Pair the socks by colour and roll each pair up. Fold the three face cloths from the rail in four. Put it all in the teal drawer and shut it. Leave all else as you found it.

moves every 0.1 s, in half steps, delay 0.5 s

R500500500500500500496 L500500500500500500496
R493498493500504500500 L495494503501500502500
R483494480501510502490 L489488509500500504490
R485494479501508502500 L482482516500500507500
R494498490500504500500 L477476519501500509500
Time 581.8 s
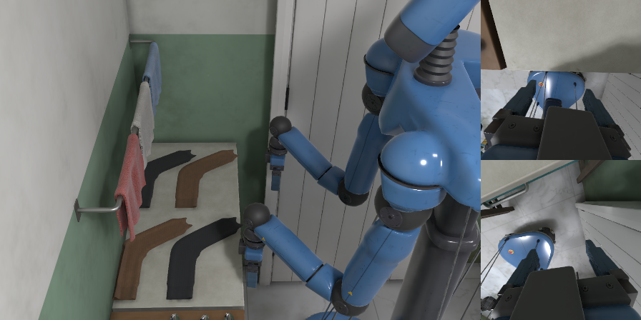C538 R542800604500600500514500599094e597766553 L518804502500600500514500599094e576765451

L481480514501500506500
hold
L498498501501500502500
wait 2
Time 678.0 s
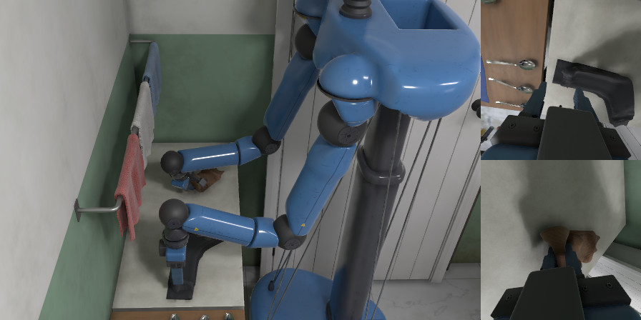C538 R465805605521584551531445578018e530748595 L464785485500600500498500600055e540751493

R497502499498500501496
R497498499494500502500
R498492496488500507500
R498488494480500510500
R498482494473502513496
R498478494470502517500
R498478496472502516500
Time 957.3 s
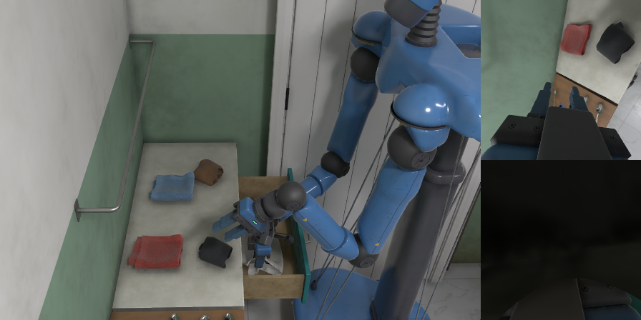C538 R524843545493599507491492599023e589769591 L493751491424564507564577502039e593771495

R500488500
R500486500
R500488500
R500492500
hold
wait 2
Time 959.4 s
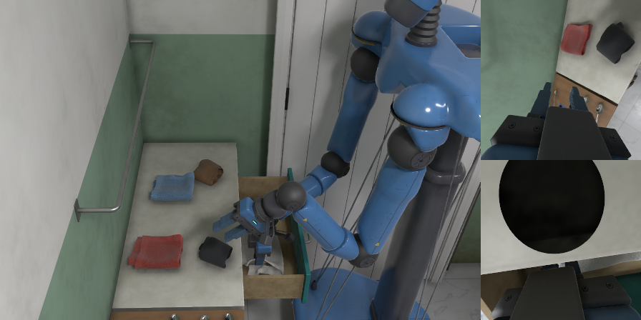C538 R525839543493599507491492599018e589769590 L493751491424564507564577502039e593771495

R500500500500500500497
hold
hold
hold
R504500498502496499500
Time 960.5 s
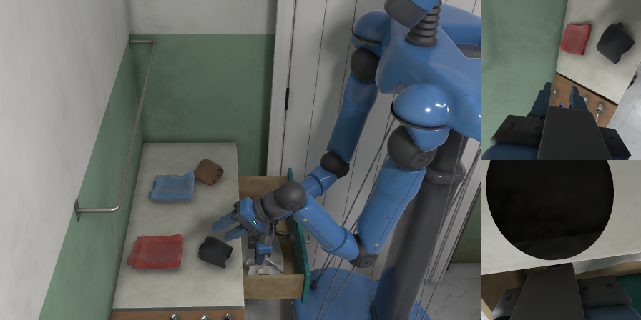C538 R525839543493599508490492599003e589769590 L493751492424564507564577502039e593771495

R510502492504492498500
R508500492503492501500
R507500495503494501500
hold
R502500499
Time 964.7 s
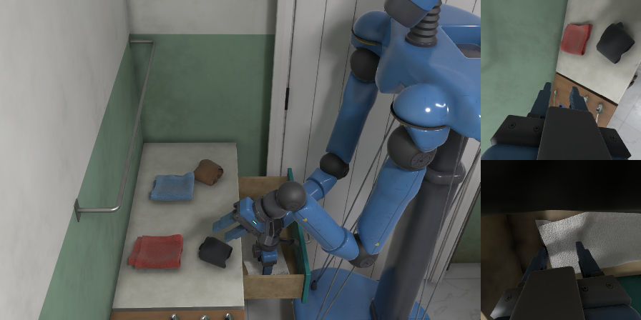C538 R529844539497599510481489598058e588768587 L493751491424564507564577502039e593771495

R499510513507500501495
R499510513509500501495
R502510514509500501495
R502510514509500501495
R502510514507500501495
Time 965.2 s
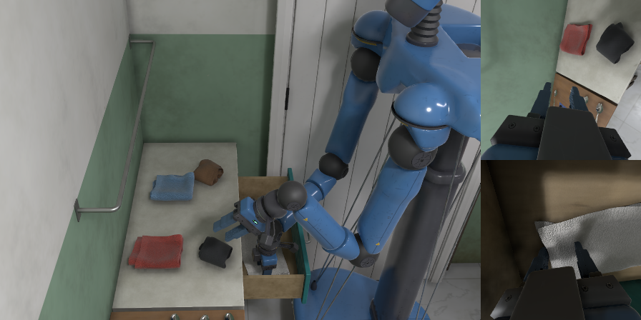C538 R529847538496599511481488597054e587768586 L493750492423564507564577502039e593771495

R502510514506500500495
R502508514504500500495
R500508515504500500495
R500508515502500499495
R501506513502500499495
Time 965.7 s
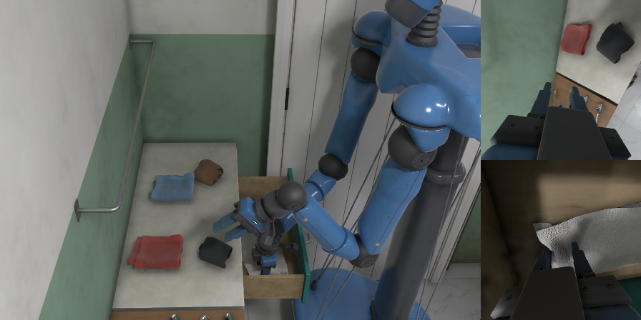C538 R529847540495599516481484597042e586768585 L493751491423564507564577502039e593771495

R501506508502500499495
R502506506502500499495
R502506506502500499495
R502506506502500499495
R502506504502500499495
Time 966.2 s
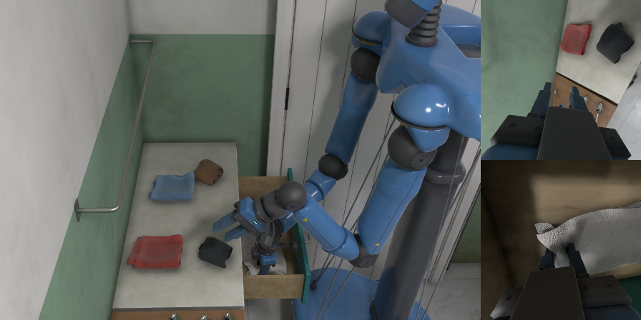C538 R528847542495598517481482596030e587768586 L493751491423564507564577502039e593771495

hold
R502506504500500500495
hold
R502506504500500500496
hold
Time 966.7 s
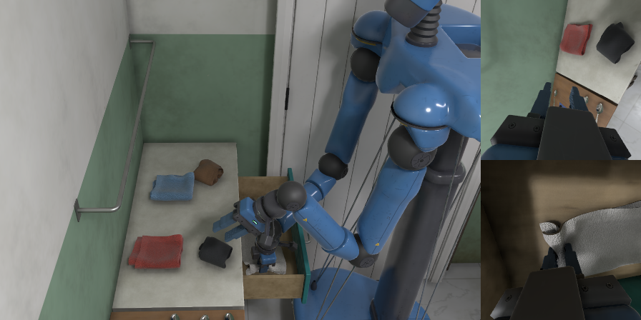C538 R528847543495598518481481596019e587768586 L493750491423564507564577502039e593771495

R502506504502500499497
hold
R502506504500500500497
hold
R501506502500500500497
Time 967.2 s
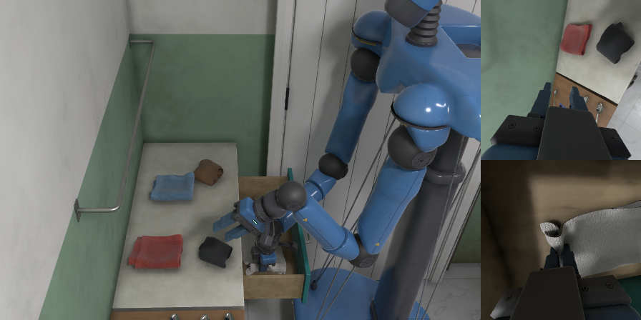C538 R528847543494598518481481596012e587768586 L493750492423564507564577502039e593771495

hold
hold
R502494504497500499500
R502480506493500499500
R500468506491500499497
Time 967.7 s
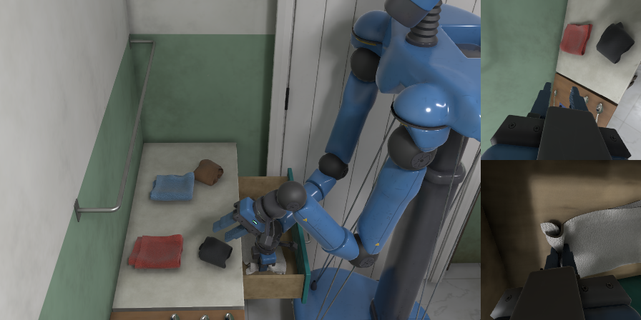C538 R528847543494598518481481596010e587768586 L493750492423564507564577502039e593771495

R499460507488500498500
R499460507487500499500
R499464507487500499500
R498470512485500500500
R498474516483500501500
R498476522482502503500
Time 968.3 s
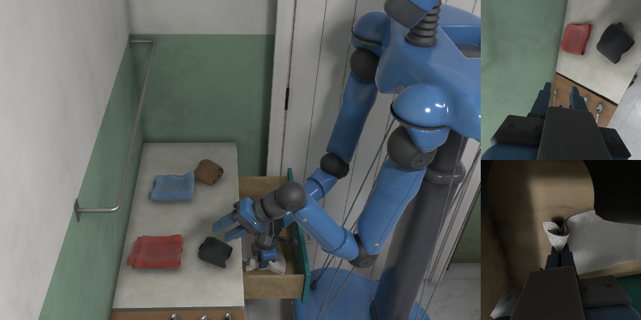C538 R528843544495599514481485597009e589769589 L493751491424564507564577502039e593771495

R498478527480502504500
R497482529479502502500
R495486530477504503500
R496490532477504503500
R498492531477504503500
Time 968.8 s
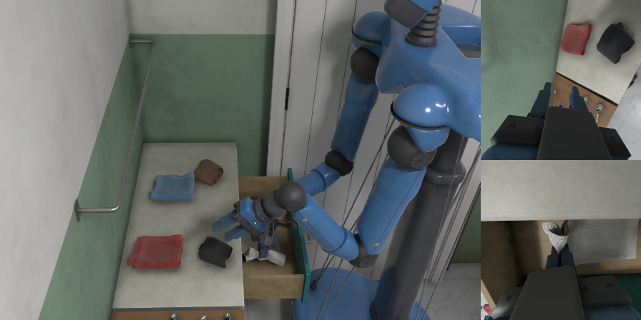C538 R528834547495600500481499598009e594771595 L493751491424564507564577502039e593771495

R498494531477504503500
R497496534477504503500
R497498534477506501500
R495498535475506502500
R495504535476504504500
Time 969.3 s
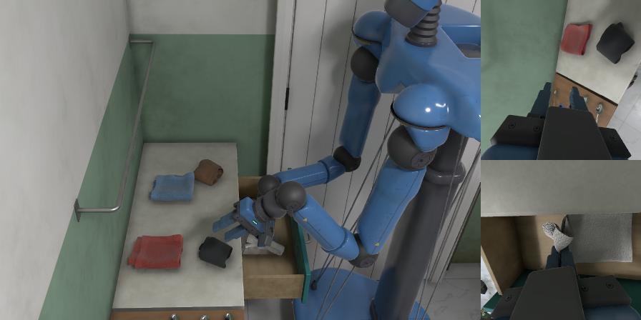C538 R527829555492598480483518597008e603772603 L493751492424564507564577502039e593771495

R495508535477504503500
R496516536477506501500
R496520536477506501500
R494522533480504499500
R495522530483502501500
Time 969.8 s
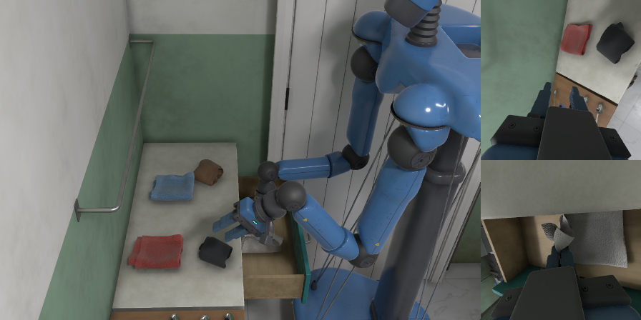C538 R526828564489590459487540591008e610772605 L493751492424564507564577502039e593771495

R495522526485502500500
R497520523489502500500
R494520522491500499500
R495520519491500499500
R496520517491502499500
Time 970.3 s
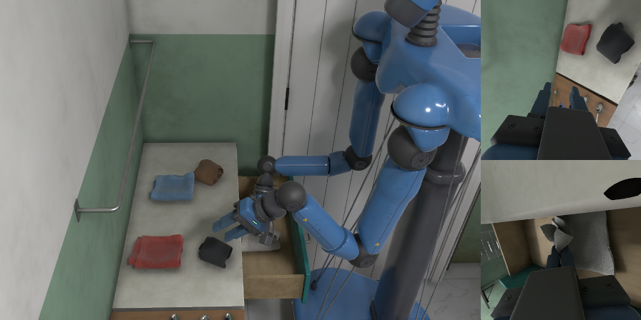C538 R524833574485579441490558581008e612772604 L493751492424564507564577502039e593771495

R496518517494502500500
R495516515494500500500
R498512510496500500500
R498506505
hold
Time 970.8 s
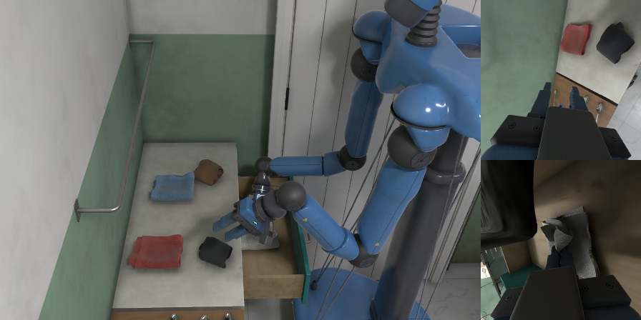C538 R523838580485572432491567573008e607772604 L493751491424564507564577502039e593771495

hold
hold
R502498499500500500505
R502498499497500499509
R499498498
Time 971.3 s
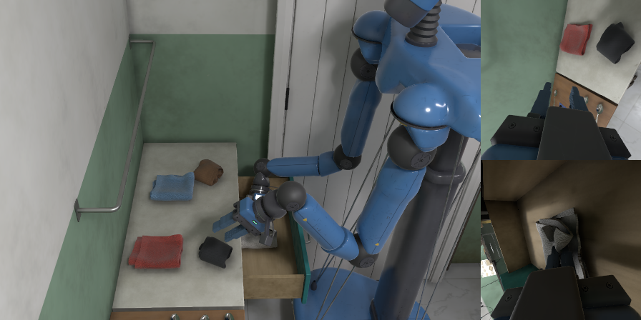C538 R522842583484569429491571570008e603772605 L493751492424564507564577502039e593771495

R499496498497500499514
hold
R499496498498500501504
R499496498498500501500
R500496500498500501500
R500496506
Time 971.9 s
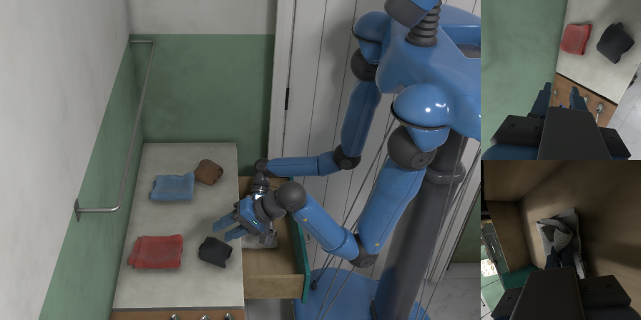C538 R522842583485568428492572569017e603772605 L493751492424564507564577502039e593771495

R499498513502500499500
R497500519504502500500
R498500520507502501500
R499500524507502501500
R499498524507502501500
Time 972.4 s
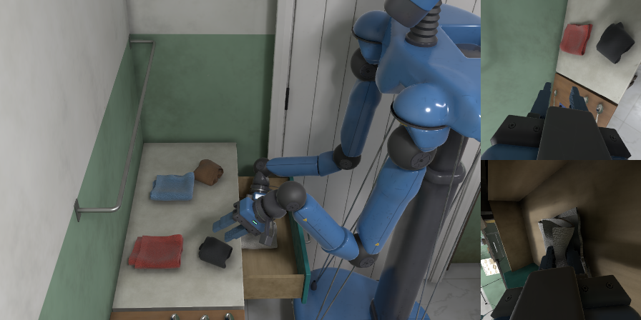C538 R522841583485567427491573568026e603772605 L493751492424564507564577502039e593771495

R500498526511502500500
R501496528513502501503
R499490529516502502500
R500486526518502501505
R502476521522502502500
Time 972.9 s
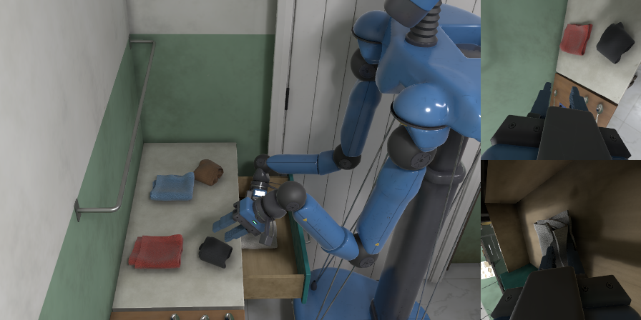C538 R522841588483570431492569572026e603772606 L493751492424564507564577502039e593771495

R504466516524502501503
R505456513526504500500
R507450512526504500500
R508452510524502501500
R508460508520500501500
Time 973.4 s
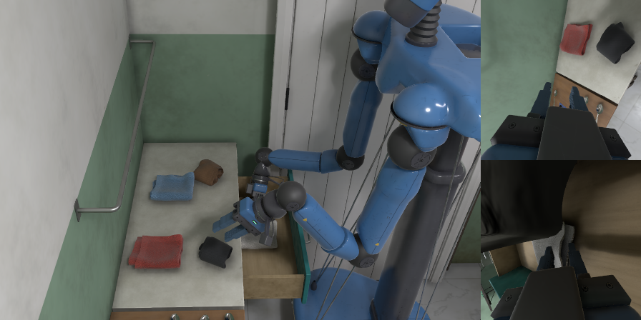C538 R522838596481579442493558581031e605772605 L493751492424564507564577502039e593771495

R502478506511500500500
R501494502504500498503
R500500500
hold
hold
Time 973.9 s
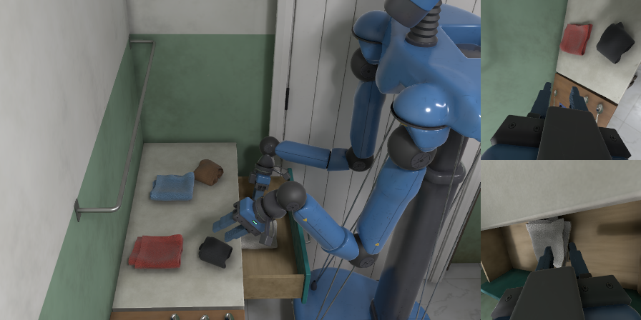C538 R523826599479590463495537593034e613772603 L493751491424564507564577502039e593771495

hold
hold
hold
R496518495500506500500
R491538489500514500503
